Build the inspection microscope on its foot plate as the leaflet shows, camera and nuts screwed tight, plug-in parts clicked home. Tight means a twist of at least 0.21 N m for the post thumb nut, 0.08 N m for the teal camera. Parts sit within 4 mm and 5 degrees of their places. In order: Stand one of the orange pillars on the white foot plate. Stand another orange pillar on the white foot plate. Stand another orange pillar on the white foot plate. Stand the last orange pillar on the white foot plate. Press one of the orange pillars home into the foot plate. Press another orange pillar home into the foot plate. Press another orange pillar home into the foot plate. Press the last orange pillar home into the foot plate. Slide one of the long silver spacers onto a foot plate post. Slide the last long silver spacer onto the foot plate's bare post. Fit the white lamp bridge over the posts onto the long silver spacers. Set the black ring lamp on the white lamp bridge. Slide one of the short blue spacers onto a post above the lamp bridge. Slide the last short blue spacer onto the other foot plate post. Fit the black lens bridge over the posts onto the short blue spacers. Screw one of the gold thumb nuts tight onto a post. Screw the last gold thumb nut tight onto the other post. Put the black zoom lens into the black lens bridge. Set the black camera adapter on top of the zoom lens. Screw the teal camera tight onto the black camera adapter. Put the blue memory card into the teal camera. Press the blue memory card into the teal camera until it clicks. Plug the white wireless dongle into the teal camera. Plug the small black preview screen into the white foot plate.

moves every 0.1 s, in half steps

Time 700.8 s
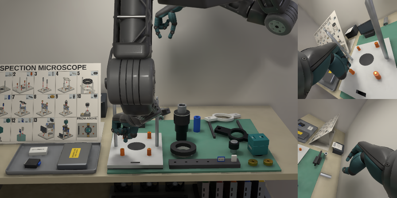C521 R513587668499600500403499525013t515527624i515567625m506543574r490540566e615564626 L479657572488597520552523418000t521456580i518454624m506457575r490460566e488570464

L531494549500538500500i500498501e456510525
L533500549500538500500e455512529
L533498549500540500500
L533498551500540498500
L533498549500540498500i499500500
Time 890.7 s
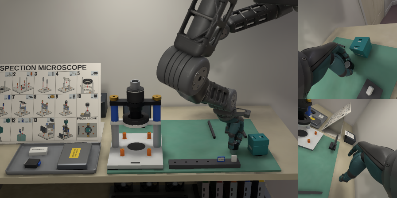C521 R535625652499600500403499526054t515499624i515594625m506543574r490541566e644550666 L570665579500600499451499413029t515477624i524434626m506432625r490460561e517572492

L496466502e480488496
L478446508r500499497e466480495
L454434517500502498500e450472497
L432426523e436462503
L421422530t502486497r500499498e432454505
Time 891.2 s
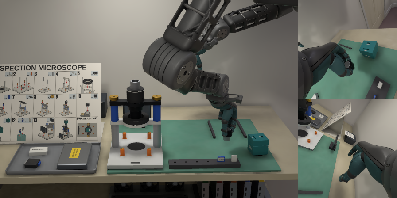C521 R536626652499600500403499526054t515499624i515594625m506543574r490541566e644550666 L562652582501600500451500413029t515477624i524434626m507432625r490459558e507567492

L419420530e434450507
L419420530e438448509
L419422528
L416422526
L414424522
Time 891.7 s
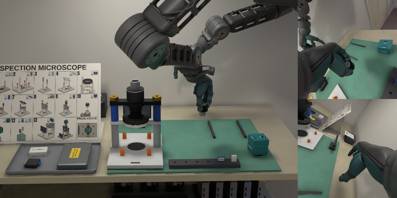C521 R536625652499600500403499526054t515499624i515594625m506543574r490541566e644550666 L541632590501600499451500413029t516477624i524434626m507432625r490458556e492553493

L410424516
L410426510500502500500
L406430502
L404434494
L402436486
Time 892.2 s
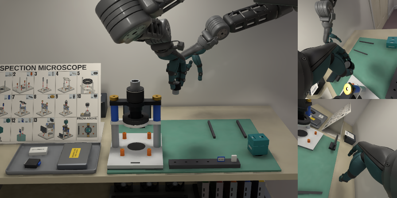C521 R536625652499600500403499526054t515499624i515594625m506543574r490541566e644550666 L517613592501600500451500413029t516477624i524434626m507432625r490458556e482538489

L402440482
L402442480
L404442478
L406444478
L424462481
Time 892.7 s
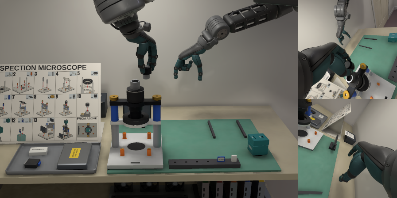C521 R536625652499600500403499526054t515499624i515594625m506543574r490541566e644550666 L494599587501600500451500413029t516477624i524434626m507432625r490458556e480527481

L452492489
L478510494
hold
L498502500
hold
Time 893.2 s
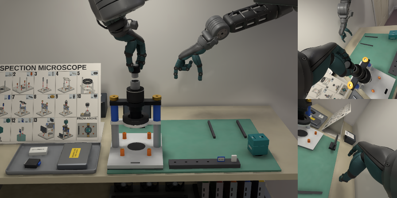C521 R536625652499600500403499526054t515499624i515594625m506543574r490541566e644550666 L485597585501600500451500413029t516477624i524434626m507432625r490458556e480526480

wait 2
L500502502
L500504502
L500506502
L500510502
L500512502
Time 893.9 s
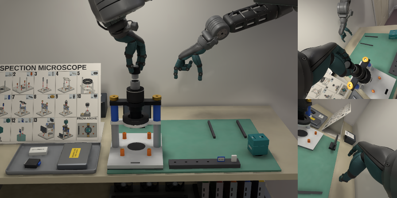C521 R535625652499600500403499526054t515499624i515594625m506543574r490541566e644550666 L485599586501600500451500413029t516477624i524434626m507432625r490458556e480527481

L500512500
L498512498
L498512498e498498504
L500512500
L500512500
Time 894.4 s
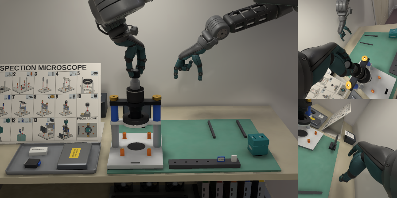C521 R536625652499600500403499526054t515499624i515594625m506543574r490541566e644550666 L485602586501600500451500413029t516477624i524434626m507432625r490458556e480527482

L500512500
L500512500
L500512500
L500512500
L500510500
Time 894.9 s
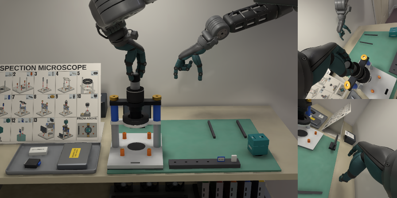C521 R536626652499600500403499526054t515499624i515594625m506543574r490541566e644550666 L485605585501600500451500413029t516477624i524434626m507432625r490458556e480528482

hold
hold
L500500500m499505499r500499499
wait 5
Lt500493499i499504499m500503499
Lt501500500i500501500m500501500
L500500500t500502500i500498500m500498500
Lt500504500i500496500m500495500
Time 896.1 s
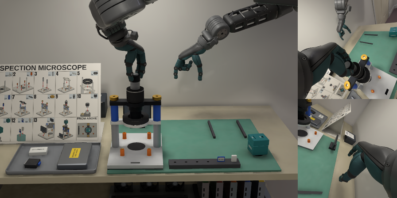C521 R536625652499600500403499526054t515499624i515594625m506543574r490541566e644550666 L485605586501600500451500413031t516479625i524433626m506432625r490457555e480529482

Lt500510500i500486500m500489500r500501503
Lt499521500i499476499m500478500r500502506
Lt499516500i500480499r500502508
Li500489499r500502506
Lr500501505
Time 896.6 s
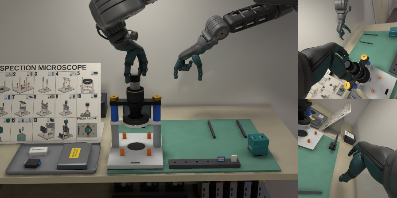C521 R536625652499600500403499526054t515499624i515594625m506543574r490541566e644550666 L485605586501600500451500413073t515497625i524409625m506409625r490459563e480529482

hold
hold
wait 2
Lm501500500
L500486500
L500466500
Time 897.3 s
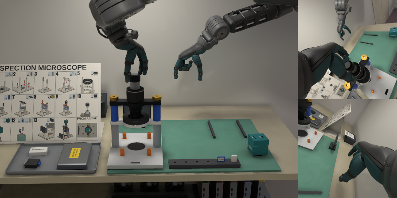C521 R536625652499600500403499526054t515499624i515594625m506543574r490541566e644550666 L485604586501600500451500413074t515498625i524409625m507409625r490460566e480528482

L512456500500504500500
L534464497500510500500
L562488495500516500500
L582518492500520500500
L596540494500524500500
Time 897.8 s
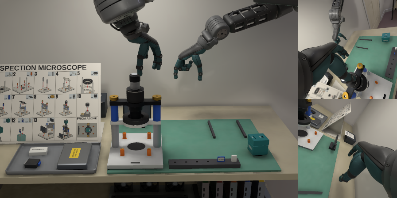C521 R535626652499600500403499526054t515499624i515594625m506543574r490541566e644550666 L498601585500600500441500419074t515498625i524409625m507409625r490460566e480527481

L598546494500524500500
L600546492500524500500
L598546492500524500500e505528526
L598546494500526500500
L596546494500526500500
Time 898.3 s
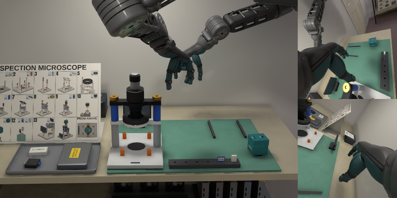C521 R535625652499600500403499526054t515499624i515594625m506543574r490541566e644550666 L523613583500600499424500434074t515498625i524409625m507409625r490460566e481535487

L598548492498524500500
L598546492500524500500
L598546492500524500500
L598546492500524500500
L598546492500524500500
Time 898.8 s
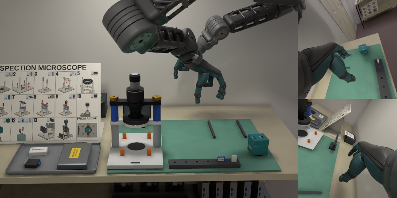C521 R535626652499600500403499526054t515499624i515594625m506543574r490541566e644550666 L549625581500600499412499452074t515498625i524409625m507409625r490460566e486547497

L598546494500526498500
L596546494500526500500
L598546494500524500500e533542555
L598546492500524500500
L598546492500524500500
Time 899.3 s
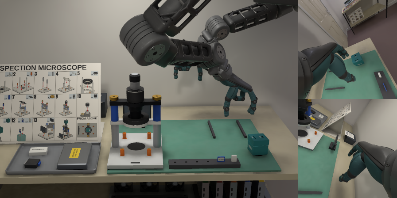C521 R536626652499600500403499526054t515499624i515594625m506543574r490541566e644550666 L571636579500600499404499471074t515498625i524409625m507409625r490460566e495558510

L592546494500524500500
L582550494500520500500
L558550495500514500500
L530546497500508500500
L508532500
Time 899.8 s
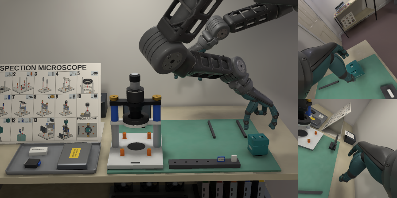C521 R536626652499600500403499526054t515499624i515594625m506543574r490541566e644550666 L589649578499600499401499487074t515498625i524409625m507409625r490460566e506567520

L500516500
hold
hold
hold
hold
L500516502
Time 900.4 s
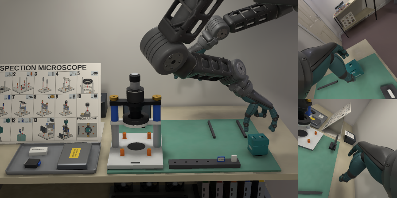C521 R535625652499600500403499526054t515499624i515594625m506543574r490541566e644550666 L589650578499600499401499486074t515498625i524409625m507409625r490460566e507567520

L500530502502500498500
L500538502
L500538500
L500534500
L502526500
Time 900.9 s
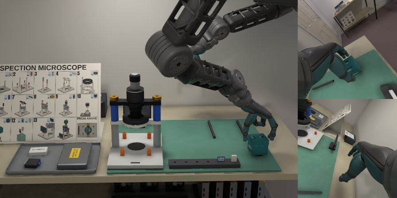C521 R536626652499600500403499526054t515499624i515594625m506543574r490541566e644550666 L589659578500600499401500486074t515498625i524409625m507409625r490460566e510569521

L498514500
L498506500
hold
hold
Rt500506500i500494500 Lt500496500i500506500m500505500
Rt500502500i500498500
